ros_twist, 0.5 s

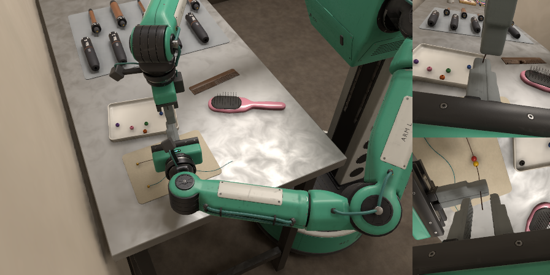R 629 127 159, -6 -3 -100, -10 -99 3, 24. L 631 127 113, -9 -99 -6, -100 9 1, 0. Base. Camera 716 741 789, -18 -62 -76, -95 31 -3

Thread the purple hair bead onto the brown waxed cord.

right_twist: {linear: {x: 0.021, y: -0.018, z: 0.036}, angular: {x: -0.01, y: -0.01, z: -0.03}}
right_gripper: {position: 0.024}
left_twist: {linear: {x: 0.000, y: 0.000, z: 0.000}, angular: {x: 0.00, y: 0.00, z: 0.00}}
left_gripper: {position: 0.000}
cmd_vel: {linear: {x: 0.000, y: 0.000}, angular: {z: 0.000}}
